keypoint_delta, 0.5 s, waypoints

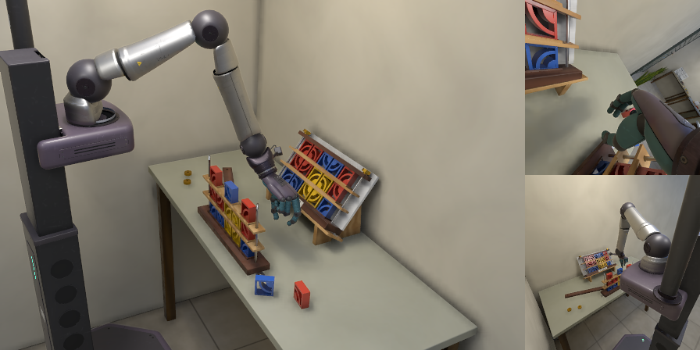R 93 826 1351, -3 99 -12, 83 -5 -55, 35, tips 15 22 124, 24 72 125, 6 72 125, -10 41 66, -21 40 59. Base. Camera 960, 2 45 89, 100 -4 0

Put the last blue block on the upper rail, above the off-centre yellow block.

R500500500t500500500i500500500m500500500r500500500l500500499 B473431500
